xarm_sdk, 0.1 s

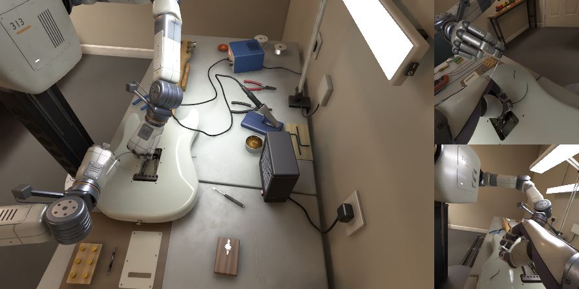R 381 -221 166, -49 49 -72, 11 86 50, 8, tips 15 33 124, 24 57 126, 6 57 126, -10 43 55, -22 42 51. L 433 -127 83, -26 3 -97, 15 99 -1, 0, tips 15 -42 125, 17 -51 125, 6 -45 65, -10 -42 58, -21 -41 52. Base. Camera 806 -482 716, -19 58 -79, 95 31 0
right.set_servo_cartesian([381.1, -221.4, 165.9, 145.2, -28.3, -169.3])
right.set_gripper_position(74)
right.move_thumb(15.4, 33.5, 124.1)
right.move_index(24.3, 57.0, 125.5)
right.move_middle(6.0, 56.7, 125.5)
right.move_ring(-10.0, 42.9, 55.5)
right.move_little(-22.0, 42.1, 50.5)
left.set_servo_cartesian([433.0, -127.2, 83.1, -179.7, -15.0, 171.2])
left.set_gripper_position(0)
left.move_thumb(14.7, -41.6, 124.7)
left.move_index(16.6, -51.2, 125.4)
left.move_middle(6.4, -44.5, 64.7)
left.move_ring(-9.7, -41.8, 57.6)
left.move_little(-21.4, -41.5, 51.9)
base.move(0.0, 0.0, 0.0)

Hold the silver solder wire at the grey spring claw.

right.set_servo_cartesian([381.3, -221.5, 165.7, 145.2, -28.3, -169.3])
right.set_gripper_position(0)
right.move_thumb(15.9, 45.4, 120.3)
right.move_index(23.1, 51.0, 123.5)
right.move_middle(5.9, 50.9, 122.6)
right.move_ring(-10.2, 42.7, 55.6)
right.move_little(-21.4, 41.7, 50.9)
left.set_servo_cartesian([433.2, -127.1, 83.0, -179.7, -15.0, 171.2])
left.set_gripper_position(2)
left.move_thumb(15.8, -50.8, 121.6)
left.move_index(17.6, -43.2, 122.5)
left.move_middle(6.4, -44.6, 64.7)
left.move_ring(-10.6, -42.7, 57.6)
left.move_little(-21.1, -41.5, 51.7)
base.move(0.0, -0.1, 0.0)
